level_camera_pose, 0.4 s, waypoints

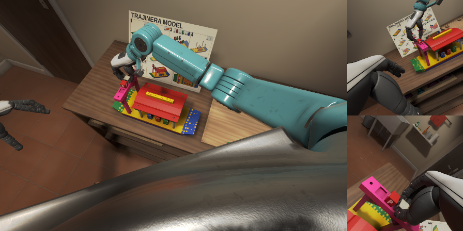R -188 482 411, -5 100 1, -95 -5 30, 15, tips 15 31 124, 21 61 125, 4 61 125. L -415 418 173, 29 96 -8, -27 0 -96, 96, tips 15 12 123, 21 -106 124, 4 -106 125. Base. Head -17 63. Camera 681, 0 89 45, 100 0 0
R453620353495600501405495530015t500500500i500500500m500500500 L396605293529596492473500404096t500500500i500500500m500500500 B500500500 E500500

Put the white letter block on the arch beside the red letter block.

R453621353495600501405495530014t500499500i500501500m500501500 L396605293529595493473500404096 E501499
